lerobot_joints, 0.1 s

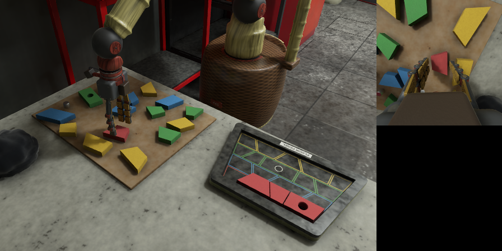R joints 5 26 28 77 0 47 -114, 676 -57 62, 1 0 -100, 95 32 1, 60. Torso joints 107. Base. Camera 1138 609 709, -60 -49 -64, -65 76 2
{"j1.pos": 5.1, "j2.pos": 26.5, "j3.pos": 28.1, "j4.pos": 77.4, "j5.pos": 0.0, "j6.pos": 47.4, "j7.pos": -113.8, "grip.pos": 45, "t1.pos": 106.6, "forward.pos": 0.0, "left.pos": 0.0, "turn_left.pos": 0.0}

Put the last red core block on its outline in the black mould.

{"j1.pos": 5.2, "j2.pos": 27.5, "j3.pos": 28.7, "j4.pos": 77.2, "j5.pos": 0.0, "j6.pos": 45.8, "j7.pos": -113.9, "grip.pos": 45, "t1.pos": 106.6, "forward.pos": 0.0, "left.pos": 0.0, "turn_left.pos": 0.0}
